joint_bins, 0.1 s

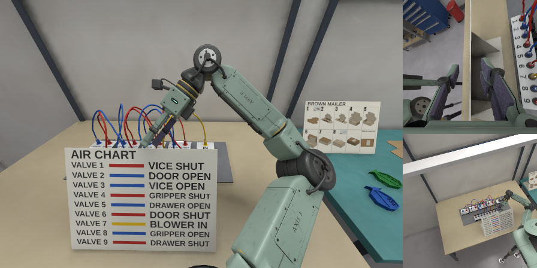R joints 48 95 -51 105 -34 95 -2, 544 148 289, -40 61 -69, 87 2 -49, 40. Torso joints 618. Base. Camera 244 3 515, 82 2 -57, 3 -100 0

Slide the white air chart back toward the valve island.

127 131 131 118 130 136 126 85 128 128 128 128
